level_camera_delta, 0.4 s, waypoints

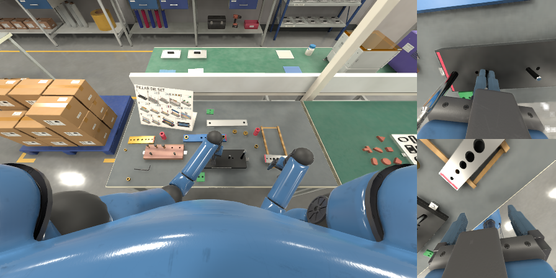R 383 749 222, 0 100 0, 82 0 -57, 94. L 31 794 335, 0 100 0, 97 0 -26, 8. Base. Head 0 60. Camera 849, 0 87 50, 100 0 0

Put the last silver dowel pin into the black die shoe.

R500501502500500500500 L500500500500500500515 B500500500
